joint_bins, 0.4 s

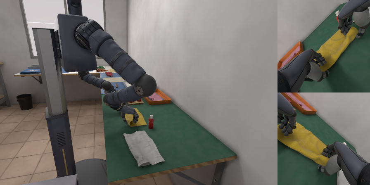R joints 40 46 -121 121 -24 -88 125, 290 -185 30, 15 0 -99, 97 -17 15, 37, tips 15 21 125, 21 73 125, 4 73 126, -13 73 122, -27 75 109. L joints 10 26 -73 110 -13 -59 54, 317 -14 26, 4 -5 -100, -87 49 -6, 23, tips 15 -28 124, 21 -66 125, 4 -67 126, -12 -67 122, -27 -68 110. Torso joints 844. Base. Camera -113 -931 522, 50 80 -33, 85 -52 3

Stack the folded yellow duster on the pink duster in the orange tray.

125 126 129 122 127 131 130 99 128 128 128 128 128 128 128 128 128 128 128 128 128 128 128 127 127 128 122 125 133 130 62 128 128 128 128 128 128 128 128 128 128 128 128 128 128 128 128 128 128 128
